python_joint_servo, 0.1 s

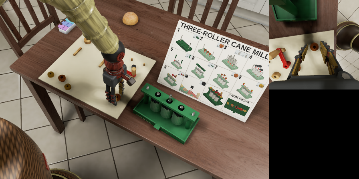R joints -18 30 38 89 0 23 -101, 548 169 37, 0 0 -100, -87 -49 0, 50. Torso joints 258. Camera 356 -373 898, 26 51 -82, 90 -44 1
arm.servo_j([-0.314, 0.524, 0.657, 1.547, 0.004, 0.409, -1.769])
arm.gripper.move(0.050)
torso.move(0.258)

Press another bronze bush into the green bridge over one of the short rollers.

arm.servo_j([-0.315, 0.523, 0.658, 1.548, 0.004, 0.407, -1.768])
arm.gripper.move(0.024)
